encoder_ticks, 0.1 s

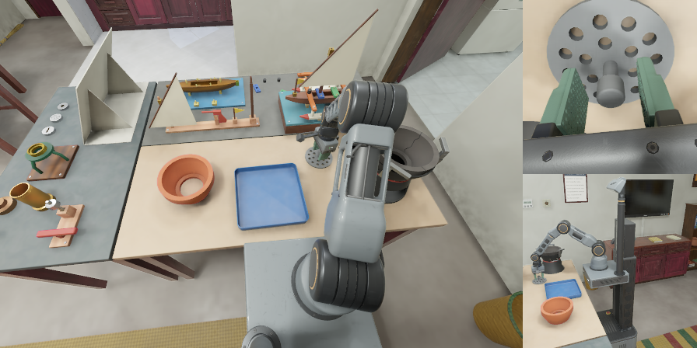R joints 15 49 91 0 39 65, 549 -131 41, 0 0 -100, 99 17 0, 46. Torso joints 483. Base. Head -5 57. Camera 16 160 738, 54 -5 -84, -8 -100 0
2219,2604,3088,2047,2496,2789,46,483,0,0,2048,1993,2697

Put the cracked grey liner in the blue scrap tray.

2219,2585,3093,2047,2511,2789,46,483,0,0,2048,1993,2697
